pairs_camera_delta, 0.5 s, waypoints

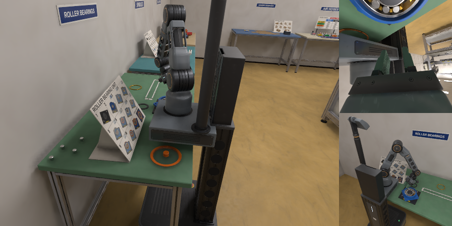R 34 -157 1343, 44 90 6, 62 -35 70, 33. Base. Camera 677, 5 -87 -49

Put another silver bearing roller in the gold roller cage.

position x=-92 y=-69 z=-124 rotation rx=+1.9 ry=+4.1 rz=+4.8 grip=+1
